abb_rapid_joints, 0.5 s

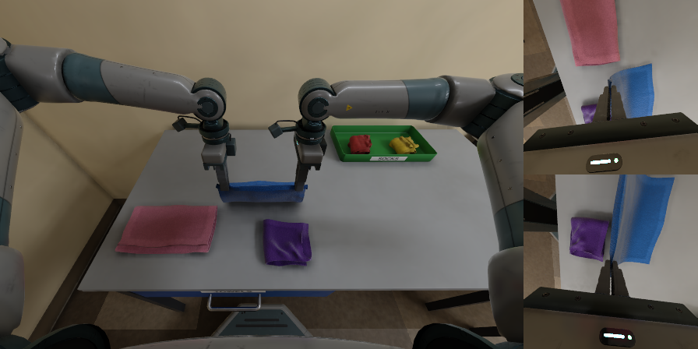R joints 94 33 -94 118 -82 88 -5, 485 -113 969, -10 0 -99, 99 0 -10, 4. L joints 105 31 -107 118 103 -77 -7, 485 111 969, -10 0 -99, 99 0 -10, 4. Torso joints 701. Base. Head 0 49. Camera 134 0 1423, 66 0 -75, 0 -100 0
T_ROB_R: MoveAbsJ [94.4,33.1,-93.5,118.4,-81.6,87.6,-5.1], vmax, fine, tool0;
T_ROB_R: g_MoveTo 4.1;
T_ROB_L: MoveAbsJ [104.7,31.0,-106.6,118.2,103.0,-77.2,-7.0], vmax, fine, tool0;
T_ROB_L: g_MoveTo 4.2;
Set_torso [700.8];
Set_base [0.0,0.0,0.0];
Set_head [-0.1,48.7];

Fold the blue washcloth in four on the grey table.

T_ROB_R: MoveAbsJ [91.0,32.0,-96.0,113.2,-81.8,86.1,-9.6], vmax, fine, tool0;
T_ROB_R: g_MoveTo 0.0;
T_ROB_L: MoveAbsJ [100.1,30.3,-107.9,113.4,102.8,-76.5,-11.2], vmax, fine, tool0;
T_ROB_L: g_MoveTo 0.0;
